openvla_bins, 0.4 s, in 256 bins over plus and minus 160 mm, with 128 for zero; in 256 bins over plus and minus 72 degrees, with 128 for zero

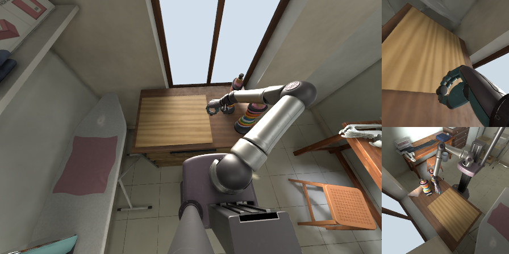R 158 -109 970, 0 46 89, -94 -29 15, 21, tips 15 26 124, 24 63 126, 6 63 125, -10 40 59, -21 40 53. Base. Camera 1712, 0 -46 -89

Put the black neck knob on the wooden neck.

171 114 76 128 115 102 16 129 130 127 128 126 128 129 127 128 127 129 127 128 128 127 128 128 128
